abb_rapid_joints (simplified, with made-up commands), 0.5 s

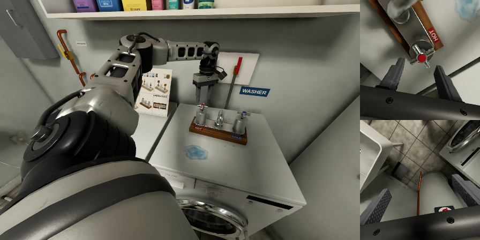R joints -12 133 39 94 -45 104 -151, 358 -310 420, 0 0 -100, 0 100 0, 110. L joints 116 56 -122 67 -73 87 -95, 504 449 192, 0 0 -100, -98 19 0, 54. Torso joints 439. Base. Head 55 38. Camera 90 71 475, 46 64 -61, 82 -58 0
T_ROB_R: MoveAbsJ [-12.3,132.9,38.8,93.7,-45.4,103.9,-150.9], v10, fine, tool0;
T_ROB_R: g_MoveTo 110.0;
T_ROB_L: MoveAbsJ [115.9,56.3,-121.9,66.7,-73.0,86.7,-95.2], v10, fine, tool0;
T_ROB_L: g_MoveTo 53.7;
Set_torso [438.5];
Set_base [0.0,0.0,0.0];
Set_head [54.6,37.7];

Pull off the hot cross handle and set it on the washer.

T_ROB_R: MoveAbsJ [-12.3,132.9,38.8,93.6,-45.4,103.9,-150.9], v10, fine, tool0;
T_ROB_L: MoveAbsJ [114.5,57.0,-122.0,68.4,-73.5,84.8,-93.7], v40, fine, tool0;
